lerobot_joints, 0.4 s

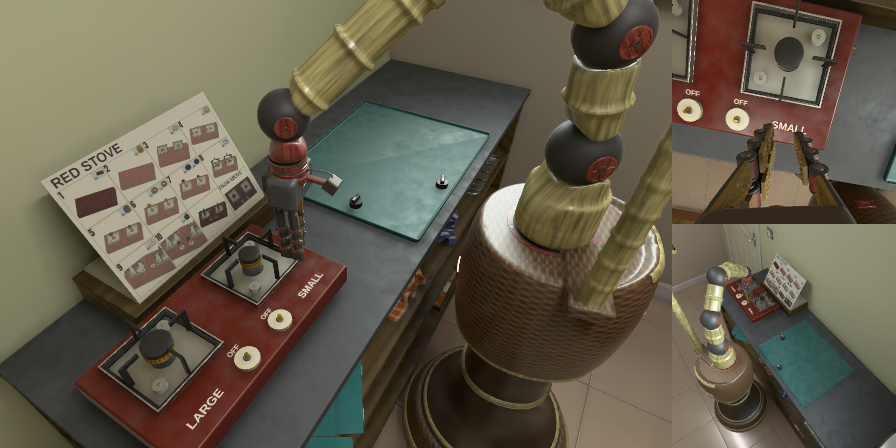R joints -27 8 30 93 0 48 27, 522 248 197, 1 1 -100, 0 -100 -1, 25. Torso joints 257. Base. Camera 245 816 816, 24 -70 -67, -95 -31 -2
{"j1.pos": -26.6, "j2.pos": 8.5, "j3.pos": 30.0, "j4.pos": 92.8, "j5.pos": 0.3, "j6.pos": 47.9, "j7.pos": 26.6, "grip.pos": 19, "t1.pos": 256.9, "forward.pos": 0.0, "left.pos": 0.0, "turn_left.pos": 0.0}

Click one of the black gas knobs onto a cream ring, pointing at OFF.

{"j1.pos": -15.2, "j2.pos": 3.8, "j3.pos": 32.6, "j4.pos": 99.3, "j5.pos": -0.1, "j6.pos": 44.2, "j7.pos": -7.4, "grip.pos": 19, "t1.pos": 256.8, "forward.pos": 0.0, "left.pos": 0.0, "turn_left.pos": 0.0}
